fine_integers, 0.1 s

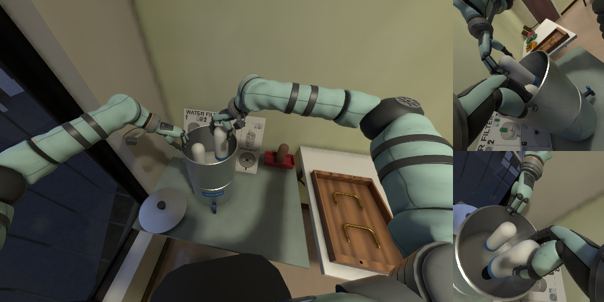R 512 -61 372, 0 0 -100, 65 76 0, 44, tips 12 11 105, 19 68 105, 3 68 105. L 512 86 328, 0 -14 -99, -1 99 -14, 0, tips 13 -35 104, 17 -44 105, 3 -43 105. Base. Camera 105 -13 727, 67 -11 -73, -16 -99 1
51220,-6099,37175,-10961,-29423,-37,4415,1193,1130,10459,1867,6813,10532,331,6796,10525,51151,8601,32797,124,-31341,2160,0,1274,-3494,10378,1742,-4394,10450,297,-4324,10514,0,0,0

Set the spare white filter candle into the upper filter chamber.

51142,-6155,37224,-11003,-29407,-36,2932,1493,3730,9859,1667,5013,10232,431,5896,10325,51125,8607,32848,127,-31339,2176,0,1751,-7287,7680,1570,-1722,8681,509,-2466,9239,6,7,3
